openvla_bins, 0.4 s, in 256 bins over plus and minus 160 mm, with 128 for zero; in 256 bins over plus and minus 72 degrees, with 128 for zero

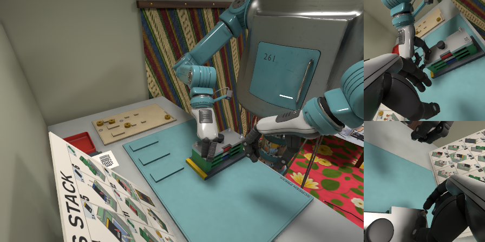R 71 99 541, 0 87 49, 0 49 -87, 8, tips 18 31 106, 18 63 108, 7 43 70. L 189 85 423, 0 86 52, 82 30 -49, 33, tips 15 -23 125, 24 -71 126, 7 -71 125. Base. Camera 443, 0 -86 -52

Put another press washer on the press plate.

115 97 123 128 137 133 32 128 127 128 128 129 127 128 128 129 128 128 128 128 128 128 87 128 128 128 128 128 128 128 128 128 128 128 128
